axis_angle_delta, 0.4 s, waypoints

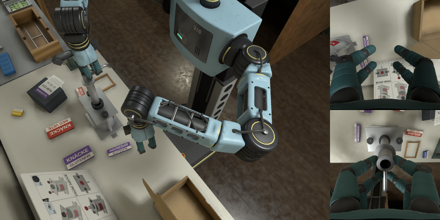R 489 -82 1188, -1 -1 -100, 2 -100 1, 21, tips 18 -18 129, 19 19 130, -19 10 130, -19 -10 131. L 468 201 1121, 0 0 -100, 19 98 0, 33, tips 18 24 131, 19 -25 131, -19 -25 131, -19 25 131. Base. Camera 611 480 1839, -32 -39 -86, -81 59 3

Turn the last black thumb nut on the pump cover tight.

right position: -0.1 0.0 -9.0; rotation: 0.41 0.65 0.64 0.7; gripper: 0.7; thumb: 0.0 2.7 -1.4; index: 0.1 -4.4 -3.3; middle: 0.1 -4.0 -3.2; ring: 0.1 4.0 -3.3
left position: 0.0 0.0 0.0; gripper: 3.3; thumb: 0.1 0.0 0.0; index: 0.0 0.0 0.0; middle: 0.0 0.0 0.0; ring: 0.0 0.0 0.0
